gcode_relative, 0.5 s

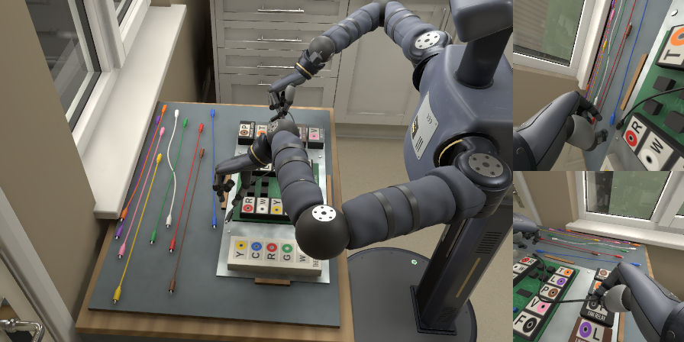R 455 -188 102, 0 54 -84, 100 -1 -1, 0, tips 3 45 122, 19 38 121, 6 45 63, -10 43 56, -22 42 50. L 567 115 86, 15 45 -88, -95 31 0, 8, tips 15 -30 124, 15 -64 125, 6 -44 74, -10 -41 66, -21 -39 60. Base. Camera 445 889 977, 5 -70 -71, -100 -8 1

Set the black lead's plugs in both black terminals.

T2 G91 G1 X3.7 Y6.2 Z-36.4 A-14.2 B4.9 C-0.3 S2.1
T2 M100 (thumb) -0.6 2.7 0.9
T2 M100 (index) -0.2 -3.9 1.5
T2 M100 (middle) 0.1 -0.4 0.7
T2 M100 (ring) 0.0 0.0 0.5
T2 M100 (little) -0.2 0.2 0.8
